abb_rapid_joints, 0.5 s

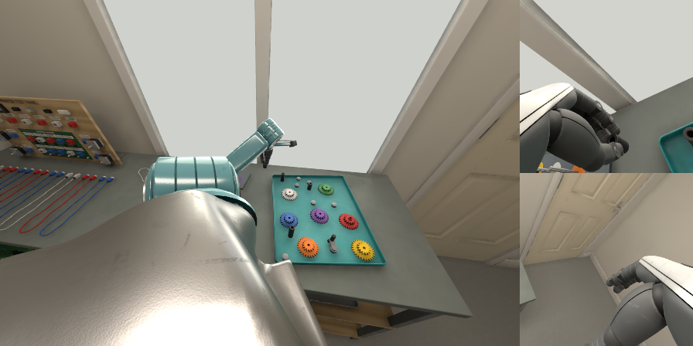R joints 120 26 -61 98 80 -114 66, 459 -111 506, 0 0 -100, 100 0 0, 96, tips 15 -12 123, 21 106 124, 4 106 125. L joints -6 42 38 109 12 -101 59, 307 638 111, 0 -1 -100, -10 -100 1, 9, tips 16 -35 124, 24 -59 125, 6 -59 125. Torso joints 314. Base. Head 71 42. Camera 93 79 577, 24 71 -66, 95 -32 0
T_ROB_R: MoveAbsJ [120.3,26.0,-61.2,97.6,80.1,-113.7,66.4], vmax, fine, tool0;
T_ROB_R: g_MoveTo 96.0;
T_ROB_R: Set_thumb [15.0,-12.0,123.1];
T_ROB_R: Set_index [21.2,105.6,124.3];
T_ROB_R: Set_middle [4.0,106.3,125.3];
T_ROB_L: MoveAbsJ [-5.9,41.6,38.1,109.2,11.5,-100.6,58.7], vmax, fine, tool0;
T_ROB_L: g_MoveTo 8.8;
T_ROB_L: Set_thumb [15.7,-35.2,123.7];
T_ROB_L: Set_index [24.2,-59.0,125.4];
T_ROB_L: Set_middle [6.0,-59.1,125.0];
Set_torso [313.6];
Set_base [0.0,0.0,0.0];
Set_head [71.2,41.6];

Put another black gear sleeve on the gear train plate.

T_ROB_L: MoveAbsJ [-22.2,37.8,65.8,105.1,21.9,-90.6,40.8], vmax, fine, tool0;
T_ROB_L: g_MoveTo 0.0;
T_ROB_L: Set_thumb [16.4,-48.4,119.0];
T_ROB_L: Set_index [22.6,-51.6,123.0];
T_ROB_L: Set_middle [5.4,-52.3,122.2];
Set_base [0.0,-0.1,0.0];
